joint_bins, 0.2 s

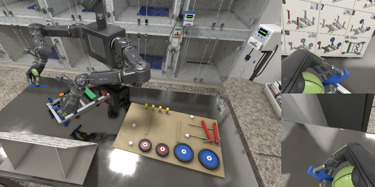R joints 98 42 -100 116 51 -72 159, 544 -97 141, 43 61 -66, 56 -76 -34, 8, tips 15 31 124, 23 54 125, 8 55 125, -10 42 56, -22 42 51. L joints 96 61 -100 112 62 -50 123, 547 192 122, 24 -71 -67, -74 -57 34, 8, tips 15 -36 124, 24 -59 125, 6 -59 125, -10 -43 56, -22 -42 51. Torso joints 438. Base. Camera 693 843 725, -58 -43 -69, -60 80 1

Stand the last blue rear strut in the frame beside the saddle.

127 129 128 130 124 131 128 0 128 128 128 128 128 128 128 128 128 128 128 128 128 128 128 127 130 128 128 129 133 125 0 128 128 128 128 128 128 128 128 128 128 128 128 128 128 128 128 128 128 128
